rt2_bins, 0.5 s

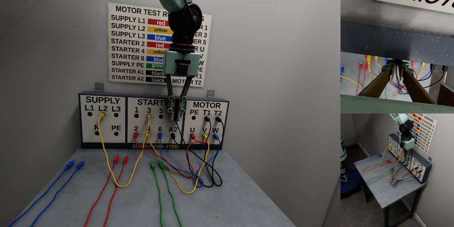R 799 -454 168, 14 5 -99, 41 -91 1, 12. Base. Camera 155 -617 337, 93 27 -24, 29 -95 7

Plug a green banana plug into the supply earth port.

0 128 127 132 129 129 127 216 128 128 128
